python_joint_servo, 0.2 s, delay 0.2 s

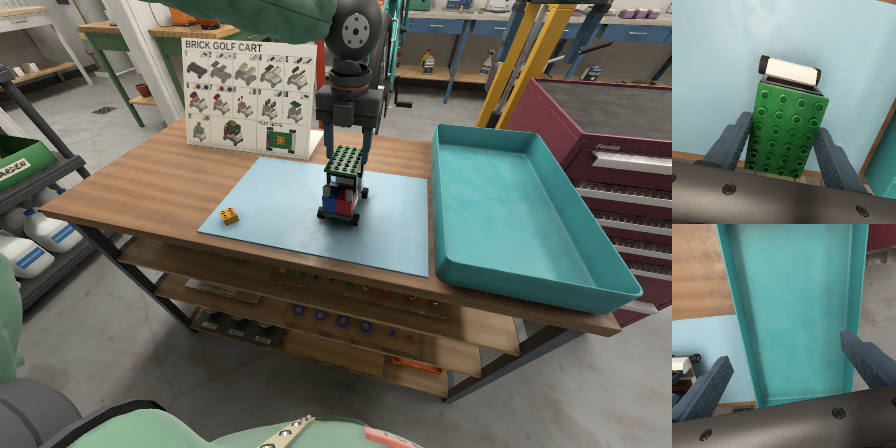R joints 120 52 -96 100 -69 104 -131, 736 -305 297, 0 0 -100, 0 -100 0, 110. L joints 126 33 -112 121 115 -75 68, 600 37 144, 0 0 -100, -18 -98 0, 63. Torso joints 505. Camera 142 7 415, 69 8 -72, 11 -99 0
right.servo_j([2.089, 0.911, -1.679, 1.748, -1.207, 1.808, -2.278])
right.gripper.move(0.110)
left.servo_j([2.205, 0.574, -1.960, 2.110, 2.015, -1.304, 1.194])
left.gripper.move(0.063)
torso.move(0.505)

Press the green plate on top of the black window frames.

right.servo_j([2.089, 0.910, -1.679, 1.749, -1.207, 1.807, -2.276])
left.servo_j([2.203, 0.575, -1.964, 2.116, 2.010, -1.301, 1.195])
left.gripper.move(0.053)
torso.move(0.506)
